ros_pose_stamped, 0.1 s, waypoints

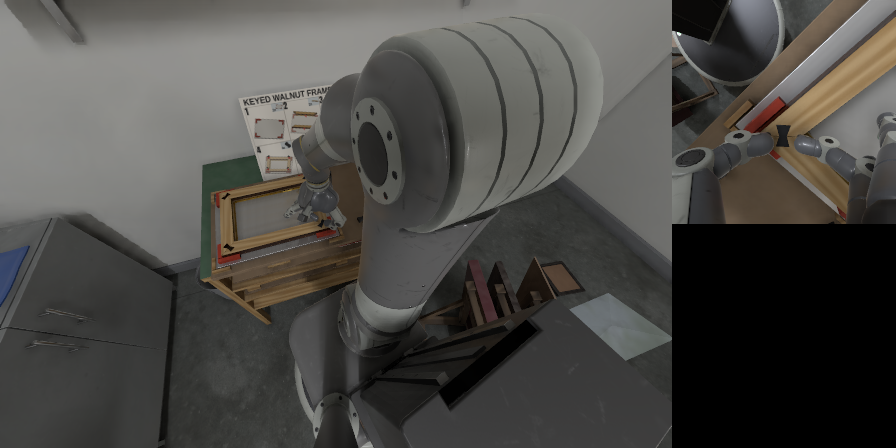R 399 -41 60, 0 0 -100, 84 55 0, 22, tips 0 -24 158, 30 113 166, 0 22 160, -30 112 167. Base. Head -29 56. Camera 17 122 663, 48 -28 -83, -49 -87 0
pose: {position: {x: 0.3993, y: -0.0412, z: 0.0598}, orientation: {x: 0.476, y: 0.879, z: -0.001, w: 0.001}}
gripper: {position: 0.0223}
thumb: {thumb_x: 0.0000, thumb_y: -0.0238, thumb_z: 0.1580}
index: {index_x: 0.0303, index_y: 0.1134, index_z: 0.1660}
middle: {middle_x: 0.0000, middle_y: 0.0218, middle_z: 0.1603}
ring: {ring_x: -0.0303, ring_y: 0.1118, ring_z: 0.1674}
base: {forward: 0.0000, left: 0.0000, turn_left: 0.000}
head: {pan: -0.511, tilt: 0.971}

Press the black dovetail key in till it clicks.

pose: {position: {x: 0.3995, y: -0.0417, z: 0.0596}, orientation: {x: 0.476, y: 0.880, z: -0.003, w: 0.000}}
gripper: {position: 0.0237}
thumb: {thumb_x: 0.0000, thumb_y: -0.0247, thumb_z: 0.1582}
index: {index_x: 0.0303, index_y: 0.1234, index_z: 0.1580}
middle: {middle_x: 0.0000, middle_y: 0.0225, middle_z: 0.1602}
ring: {ring_x: -0.0303, ring_y: 0.1238, ring_z: 0.1584}
base: {forward: -0.0004, left: 0.0000, turn_left: 0.000}
head: {pan: -0.510, tilt: 0.969}
